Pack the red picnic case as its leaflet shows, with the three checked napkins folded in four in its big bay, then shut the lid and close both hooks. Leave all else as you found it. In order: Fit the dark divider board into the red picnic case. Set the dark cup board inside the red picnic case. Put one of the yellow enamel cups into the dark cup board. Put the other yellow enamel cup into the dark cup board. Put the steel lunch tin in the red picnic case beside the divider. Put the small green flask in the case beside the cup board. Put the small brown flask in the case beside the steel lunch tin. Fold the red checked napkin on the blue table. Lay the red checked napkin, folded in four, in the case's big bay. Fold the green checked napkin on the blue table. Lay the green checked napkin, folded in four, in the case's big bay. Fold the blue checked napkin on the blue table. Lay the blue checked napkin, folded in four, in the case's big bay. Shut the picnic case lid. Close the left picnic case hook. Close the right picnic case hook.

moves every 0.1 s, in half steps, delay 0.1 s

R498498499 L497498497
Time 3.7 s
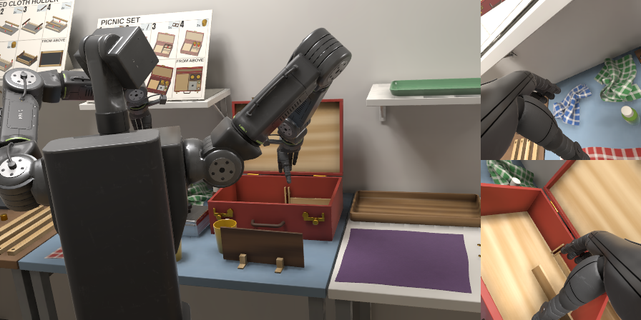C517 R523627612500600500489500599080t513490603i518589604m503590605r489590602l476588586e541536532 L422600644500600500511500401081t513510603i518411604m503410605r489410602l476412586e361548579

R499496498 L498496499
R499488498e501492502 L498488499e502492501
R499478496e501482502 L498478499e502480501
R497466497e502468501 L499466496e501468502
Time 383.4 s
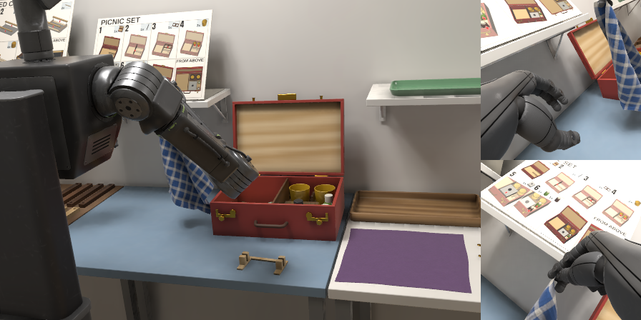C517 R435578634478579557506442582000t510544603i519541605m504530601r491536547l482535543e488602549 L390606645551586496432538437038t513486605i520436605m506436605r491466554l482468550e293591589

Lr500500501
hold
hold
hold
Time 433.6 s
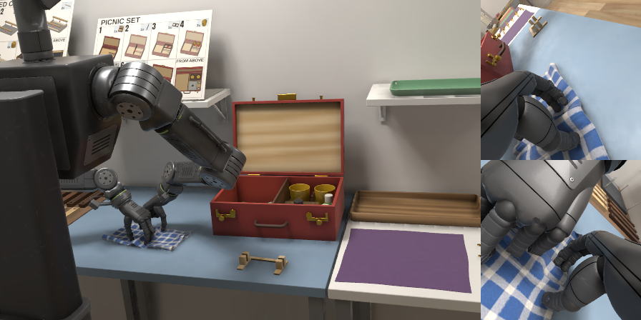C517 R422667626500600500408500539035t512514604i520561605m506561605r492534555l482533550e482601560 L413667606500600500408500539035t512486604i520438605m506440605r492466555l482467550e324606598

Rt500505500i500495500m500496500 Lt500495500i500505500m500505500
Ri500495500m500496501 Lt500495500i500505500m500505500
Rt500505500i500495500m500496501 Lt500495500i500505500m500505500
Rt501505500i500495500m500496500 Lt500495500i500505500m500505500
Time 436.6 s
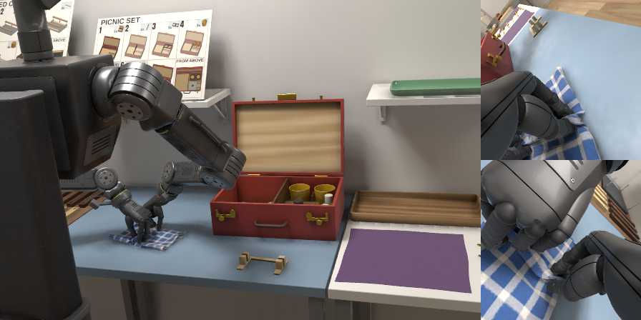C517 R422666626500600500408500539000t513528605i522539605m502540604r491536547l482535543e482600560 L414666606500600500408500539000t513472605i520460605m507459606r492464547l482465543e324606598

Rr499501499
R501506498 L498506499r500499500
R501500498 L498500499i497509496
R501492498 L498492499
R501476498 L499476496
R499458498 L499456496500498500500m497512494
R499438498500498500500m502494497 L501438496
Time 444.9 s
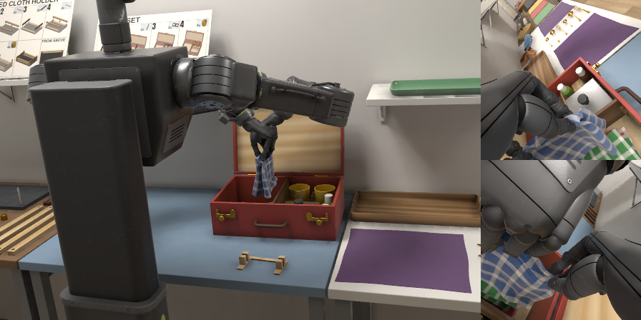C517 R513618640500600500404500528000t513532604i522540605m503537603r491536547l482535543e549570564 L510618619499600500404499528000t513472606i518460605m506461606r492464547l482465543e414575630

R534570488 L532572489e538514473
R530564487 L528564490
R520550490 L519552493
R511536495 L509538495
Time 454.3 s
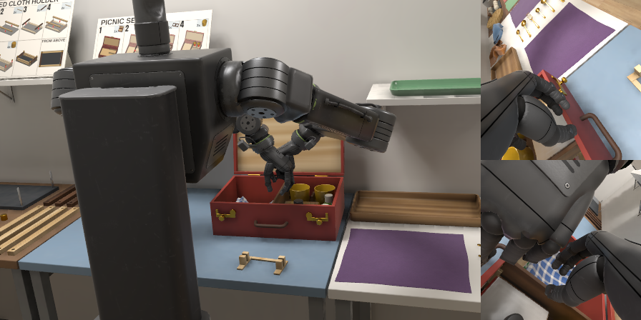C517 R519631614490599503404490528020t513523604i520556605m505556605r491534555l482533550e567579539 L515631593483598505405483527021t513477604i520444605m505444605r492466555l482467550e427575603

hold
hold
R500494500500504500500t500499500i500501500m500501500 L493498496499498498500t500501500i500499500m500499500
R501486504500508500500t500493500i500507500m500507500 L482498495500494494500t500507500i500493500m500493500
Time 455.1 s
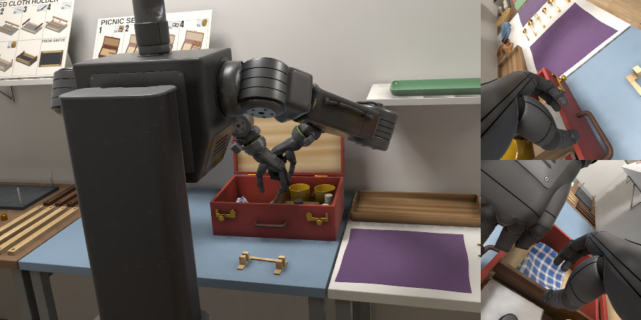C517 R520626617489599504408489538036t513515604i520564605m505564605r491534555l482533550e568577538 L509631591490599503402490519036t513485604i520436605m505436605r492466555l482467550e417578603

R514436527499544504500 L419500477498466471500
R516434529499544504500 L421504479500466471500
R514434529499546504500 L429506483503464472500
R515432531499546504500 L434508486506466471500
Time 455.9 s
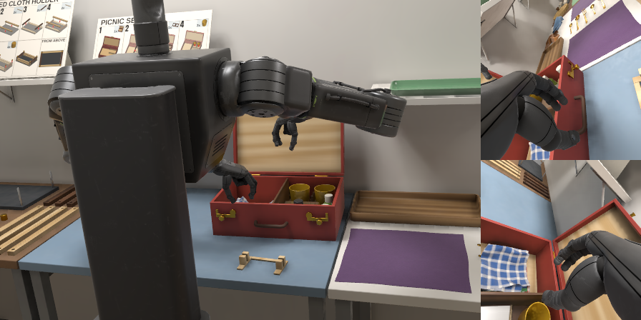C517 R525605627488599509439485578037t513515604i520564605m505564605r491534555l482533550e572569537 L488633588520597510404522481037t513485604i520436605m505436605r492466555l482467550e384592591

R505432534504546501500 L451516497513464473500
R502432535506546500500 L454516499515466473500
R500432535506546500500 L456516498516466475500
R500434537506546500500 L456518500516466475500
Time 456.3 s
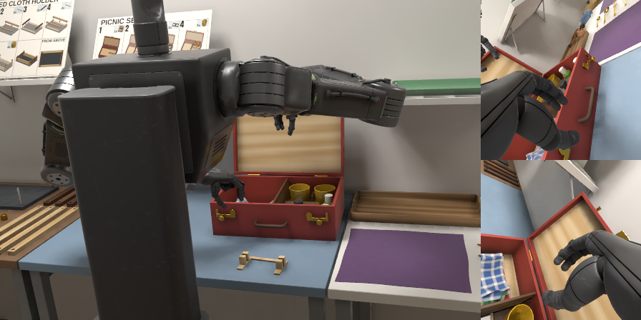C517 R526596632491599514457484589037t513515604i520564605m505564605r491534555l482533550e573564539 L483635588530593520412535468037t513485604i520436605m505436605r492466555l482467550e374599578

R498434538506546500500 L458518499516464475500e458534404
R496432538508546500500 L458518499516464475500
R496432538508546500500 L458518499516464475500
R496432538508546498500 L458518499516464475500
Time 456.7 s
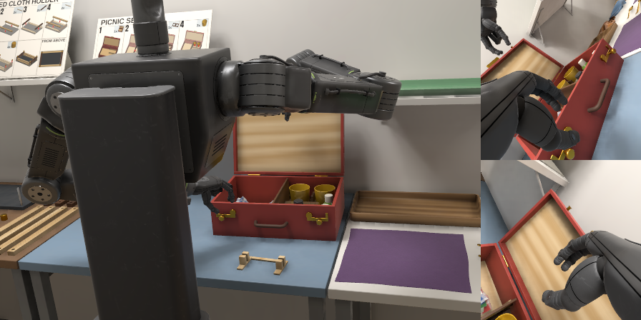C517 R526586639495598519480481596037t513515604i520564605m505564605r491534555l482533550e570561544 L476637589537587533425549455037t513485604i520436605m505436605r492466555l482467550e367604563

R497434540508546498500 L458520499518464474500
R499436546508546498500 L458518497518466474500
R501440556508546498500 L460520497518466474500
R506446565508544498500 L460518497516466475500
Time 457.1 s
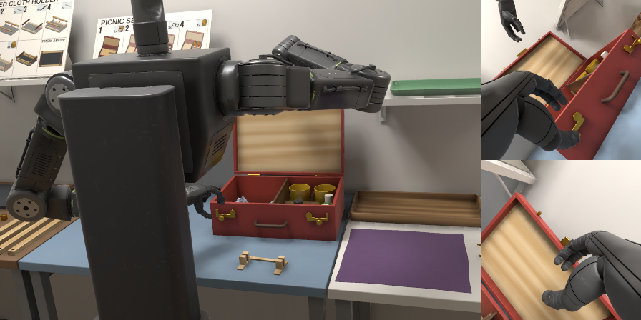C517 R526576646500597523504477597037t513515604i520564605m505564605r491534555l482533550e565557552 L470640589541578547442562448037t513485604i520436605m505436605r492466555l482467550e365608546

R508456573506540498500 L464518498514466477500
R511466574506536498500 L466516499513470480500
R509476562504528499500e449476548 L477512498512478482500
R509484545504520499500e464478533 L483506499509484487500
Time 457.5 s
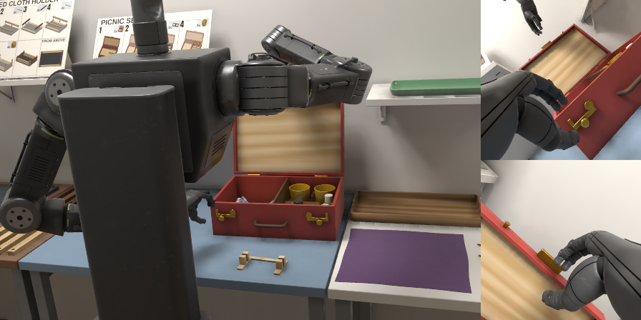C517 R528570657506597525523475594037t513515604i520564605m505564605r491534555l482533550e557553561 L465643590541570559459572444037t513485604i520436605m505436605r492466555l482467550e366609536

R505492526e478488519 L491502496
hold
hold
L499500498
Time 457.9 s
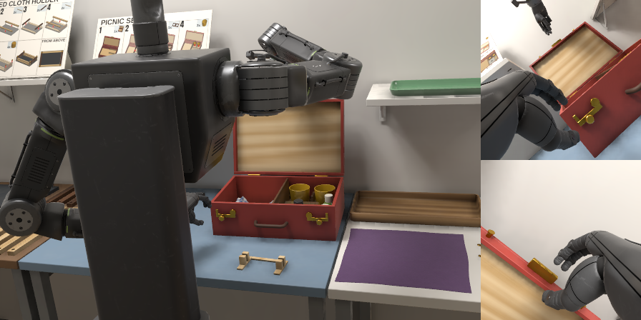C517 R529569661507596525527474593037t513515604i520564605m505564605r491534555l482533550e554552563 L464643590541567562463574444037t513485604i520436605m505436605r492466555l482467550e366610534

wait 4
R501498496
L502500499
hold
R501498498
hold
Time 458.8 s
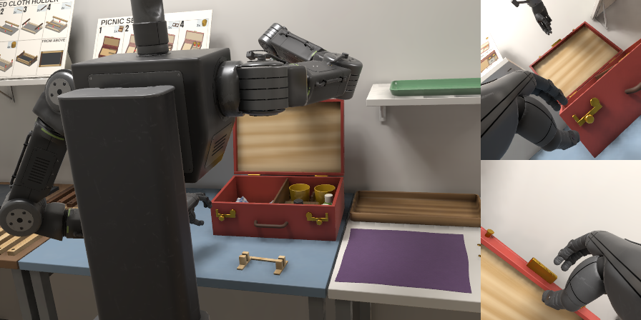C517 R529569661507596525527474593037t513515604i520564605m505564605r491534555l482533550e554552563 L464643590541567562463574444037t513485604i520436605m505436605r492466555l482467550e366610535

hold
R501500502498500501500t500501500i500498500m500498500
R502500508496500501500t500506499i500497499m500497499
R505502519492500502500t500502500i500498500m500498500
R509504531488500503500t500504500i500498500m500498500
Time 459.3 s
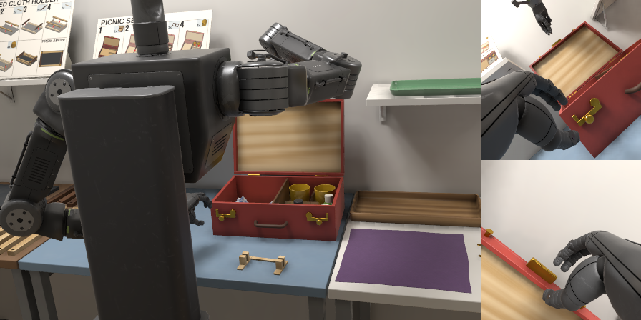C517 R529569662507597524527476593031t513518604i520562605m505562605r491534555l482533550e553551564 L464643590541567562463574444037t513485604i520436605m505436605r492466555l482467550e366610535

R510506543485500504500t501510498i499495499m500494498r500500498l501500498
R514510548483500505500t500501500i500499500m500499500r500500501l501500500
R511518547483500505500t500507499i500496500m500496499r500500499l500500499
R511528540487500504500t499495501i500501501m500501501r500500501l500500501
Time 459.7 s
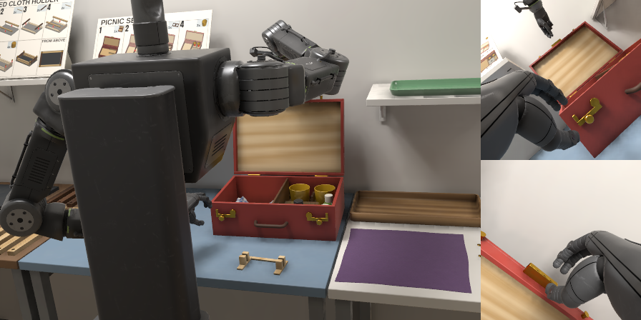C517 R531571669504599515528485595023t513523604i520559605m505559605r491534555l482533550e545548569 L464643590541567562463574444037t513485604i520436605m505436605r492466555l482467550e366610535

R508538527490500503500
R504542513i500502500
R501540504
R501536498
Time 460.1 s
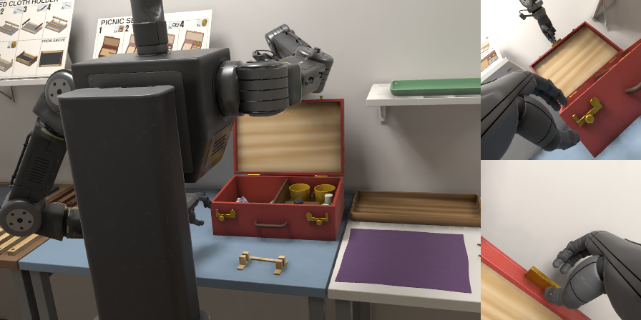C517 R532577673503599510528490595027t512519604i520560605m505559605r491534555l482533550e539549572 L464643590541567562463574444037t513485604i520436605m505436605r492466555l482467550e366610534

R501526496
R501518496
hold
R499504496
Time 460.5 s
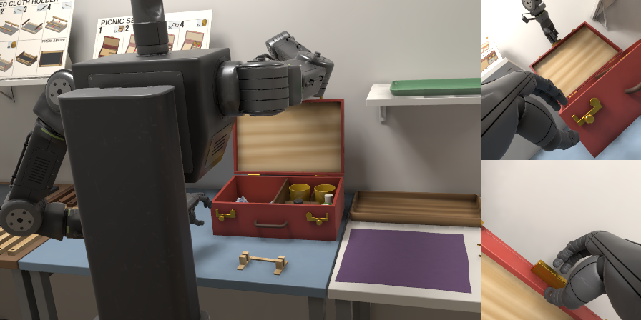C517 R532581673503599510528489595028t512519604i520560605m505559605r491534555l482533550e539551572 L464643590541567562463574444037t513485604i520436605m505436605r492466555l482467550e366610535

hold
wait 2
Rt500502500i500498500m500498500
Rt500505500i500496500m500495500
Ri500496500
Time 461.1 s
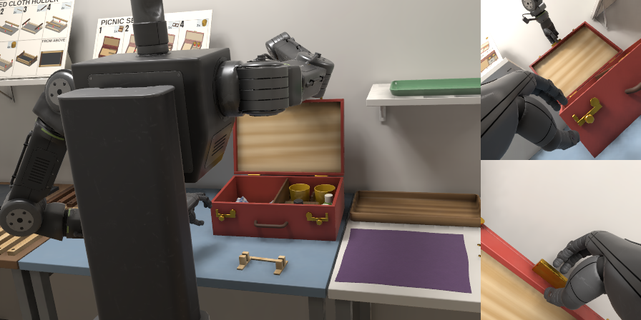C517 R532581672503599510528489595026t512520604i520559605m505558605r491534555l482533550e539551572 L464643590541567562463574444037t513485604i520436605m505436605r492466555l482467550e366610535

Rt500504500i500496500m500495500
Rt500504500i500496500m500495500
Rt500499500i500496500m500495500
Ri500495500m500495500
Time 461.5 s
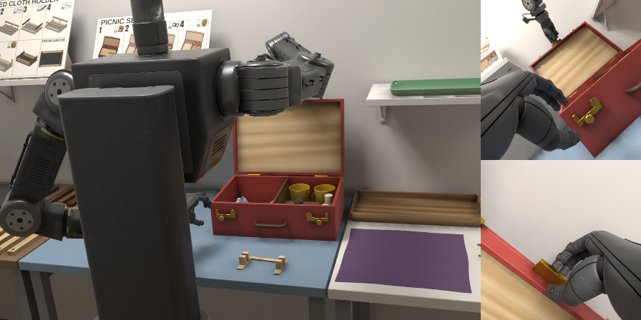C517 R532581672503599510528489595016t512523604i520553605m505551605r491534555l482533550e539551572 L464643590541567562463574444037t513485604i520436605m505436605r492466555l482467550e366610535

Ri500495500m500495500
Ri500495500m500495500
Ri500495500m500500499
Rm500501499
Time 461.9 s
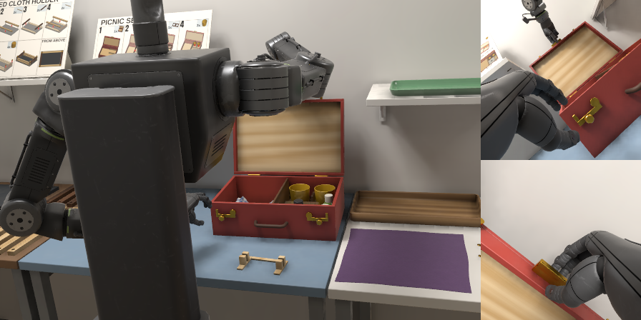C517 R532581673503599510528489595013t512522604i520548606m505548606r491534555l482533550e539551572 L464643590541567562463574444037t513485604i520436605m505436605r492466555l482467550e366610535

Rt501509498i499496498m500495497l500500499
Rt502517495i498493496m499490496r500500497l501500498
Rt503523492i498490495m499488495
Rl501500498
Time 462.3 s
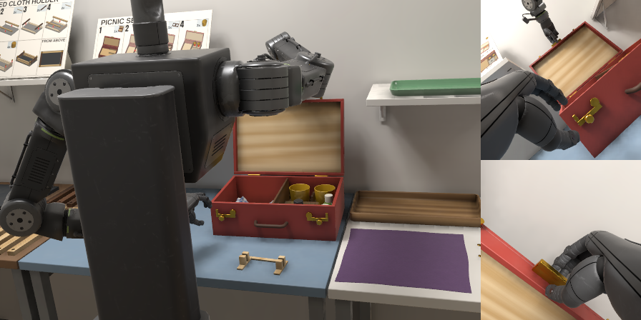C517 R532581672503599510528490595012t512523604i520547605m505547605r491534553l482533548e539551572 L464643590541567562463574444037t513485604i520436605m505436605r492466555l482467550e366610535

Rr500500498l501500498
Rr500500498
Rr500500498l500500498
hold
Rr500500498l500500498
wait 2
R498498492502500499500t502522492r500501498l500501499
R496496487504500499500
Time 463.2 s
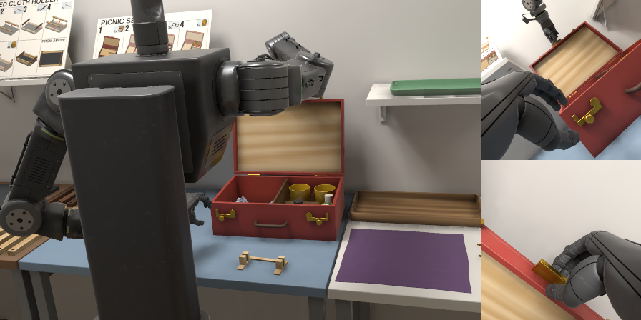C517 R532581672503599510528490595011t512523604i520547605m505547605r492534549l482533544e539551572 L464643590541567562463574444037t513485604i520436605m505436605r492466555l482467550e366610535

R494494479508500498500
R494492471510500497500
R489490460513500496500e555512468
R488490449515500496500e560518462
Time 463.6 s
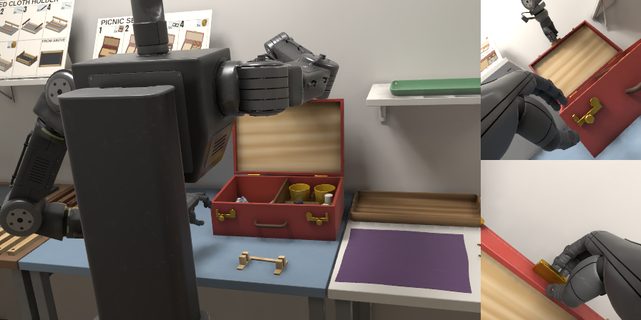C517 R531581670504599513528486595011t512523604i520547605m505547605r492534548l482534544e545553569 L464643590541567562463574444037t513485604i520436605m505436605r492466555l482467550e366610535

R483490438519500495500e565520457
R480492431521500494500
R478494423523500493500
R477498419523500493500t503517494i498491497m500490495r500501499l500501499
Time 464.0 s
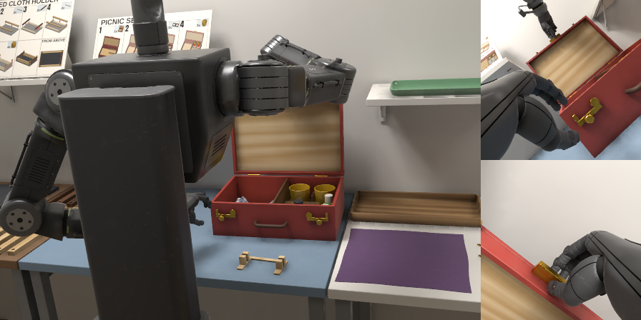C517 R529579661507597523528476593003t512529603i520545604m505545604r492534548l482534544e555556562 L464643590541567562463574444037t513485604i520436605m505436605r492466555l482467550e366610535

R477502419523498493500
R477506417523498493500
R478510421523500493500
R476512424523500493500e535524455
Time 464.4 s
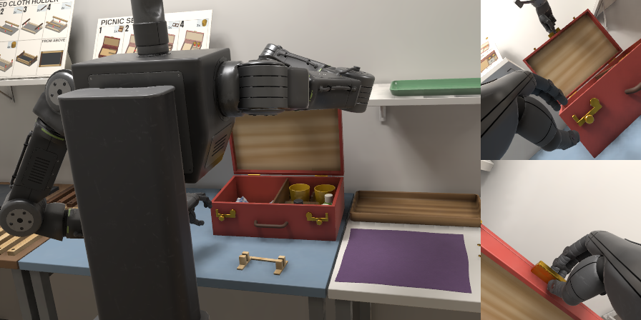C517 R525579650511593535526463589003t513528603i520544605m507544604r492535547l482535543e562561554 L464643590541567562463574444037t513485604i520436605m505436605r492466555l482467550e366610535

R479514433521500494500
R482514443517500495500
R487510460512500497500
hold
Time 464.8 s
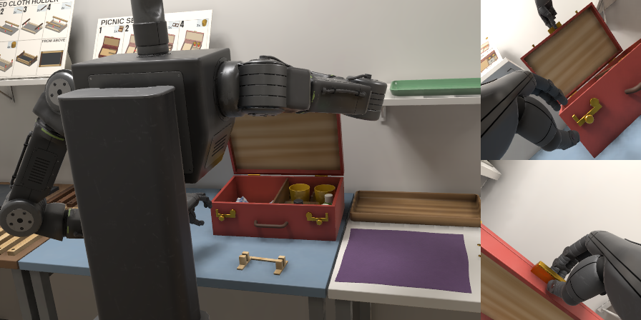C517 R523581640514588545525453584003t513528603i520544604m507544604r492535547l482535543e566565548 L464643590541567562463574444037t513485604i520436605m505436605r492466555l482467550e366610535

hold
hold
hold
R497502488502500499500
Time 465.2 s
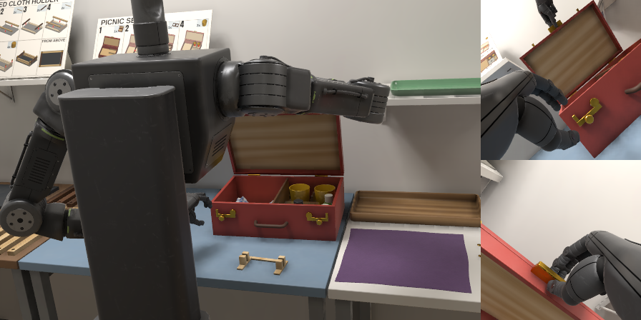C517 R522582638514587547525451584003t513528603i520544604m507544604r492535547l482535543e567565548 L464643590541567562463574444037t513485604i520436605m505436605r492466555l482467550e366610535

R494506479506500498500
R488512466512500497500
R485516454515500496500t502519493i498493497r500501500
R482524443519500495500
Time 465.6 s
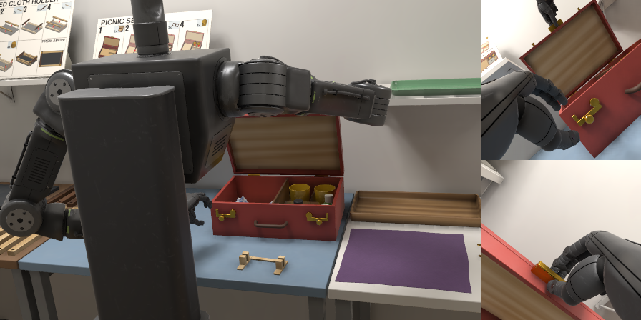C517 R521583635515585551524447581003t513528603i520544604m507544604r492535547l482535543e568567545 L464643590541567562463574444037t513485604i520436605m505436605r492466555l482467550e366610535

R479532433523500493500
R477542426525500493500e505558453
R476548422525500493500e496582441
R476554422525500493500e489592432
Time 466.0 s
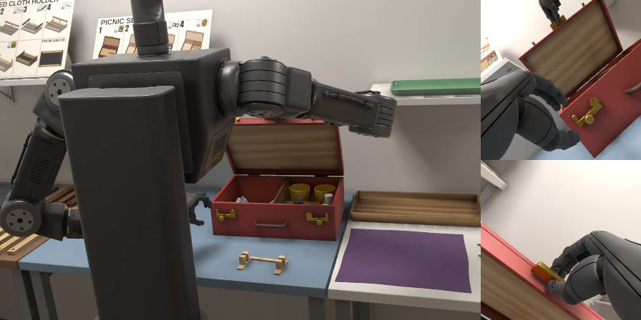C517 R518588624518577561522437574003t513528603i520543604m507543604r492536547l482535543e569575539 L464643590541567562463574444037t513485604i520436605m505436605r492466555l482467550e366610535

R477558426525500493500e483594426
R478564429525500493500e477592419
R478566431525500493500e471590413
R480572435525500493500e466588408
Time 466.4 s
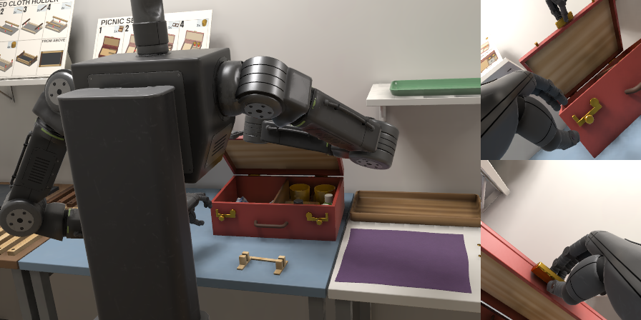C517 R515597613520568571520427565003t513528604i520543604m507543604r492536547l482535543e566589527 L464643590541567562463574444037t513485604i520436605m505436605r492466555l482467550e367610535

R481576439524500491500t503520492i498495497e461582405
R482578445524500491500e456574402
R483582449524500491500e452566403
R484582452523500492500e449558408
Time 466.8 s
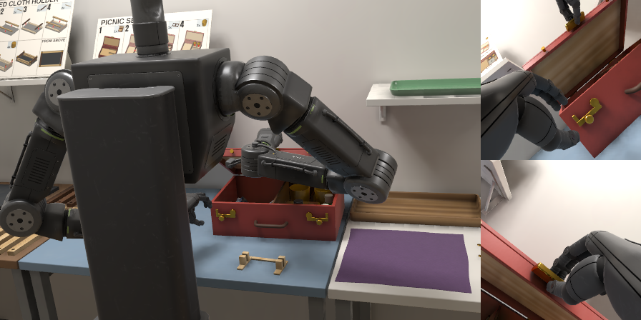C517 R512608605523557579516418555003t513527604i519543603m507543603r492536547l482535543e560601512 L464643590541567562463574444037t513485604i520436605m505436605r492466555l482467550e367610535

R486584456519500495500e453546424
R488582464517500495500e461536444
R489580470515500496500e463530457
R490576474515500496500e463526465
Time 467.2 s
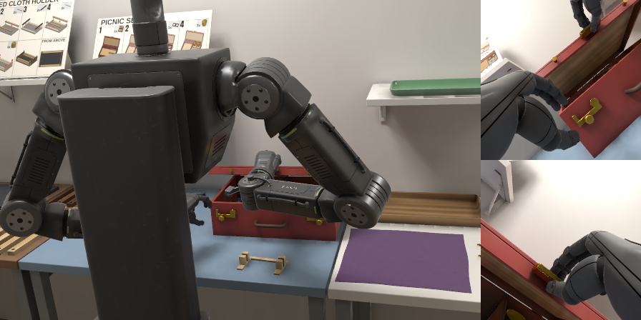C517 R511620599525548584514412546003t513527604i519543603m507543603r492536547l482535543e553607502 L464643590541567562463574444037t513485604i520436605m505436605r492466555l482467550e367610535

R492570479513500496500t503521491i499496499m498492497e465524472
R493564483511500495500e464522477
R494558487509500495500e465520479
R497550490508500498500e469518486
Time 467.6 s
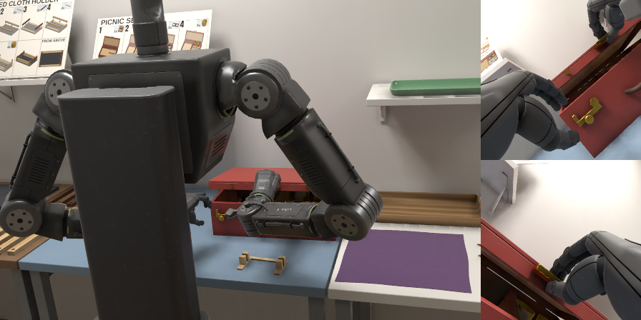C517 R510630596526541587512409539004t513526604i519542604m507543604r492536547l482535543e548611498 L464643590541567562463574444037t513485604i520436605m505436605r492466555l482467550e367610535

R498542492506500498500e475514493
R498534494506500498500i500498499e480512495
R499528496e482510495
Re486506496
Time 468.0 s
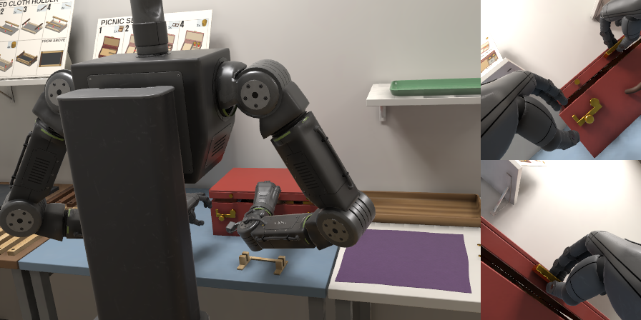C517 R509636595526537589510407536004t513526604i520542604m507543604r492536547l482535543e544613497 L464643590541567562463574444037t513485604i520436605m505436605r492466555l482467550e367610535

hold
hold
hold
hold
Ri499499500m497491495
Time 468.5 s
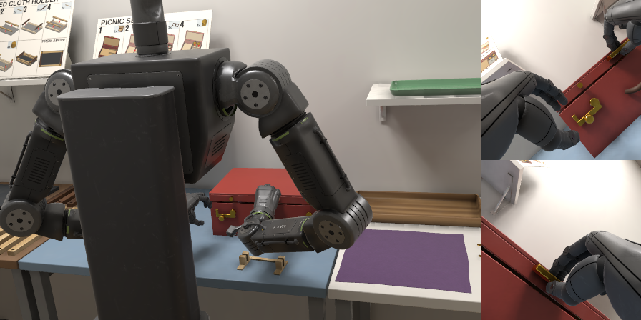C517 R509637595526537589510407535004t513526604i520542603m507543604r492536547l482535543e543613497 L464643590541567562463574444037t513485604i520436605m505436605r492466555l482467550e367610535

R498500501
Rt503523491m498492496
R500500500i500497499m501494498
hold
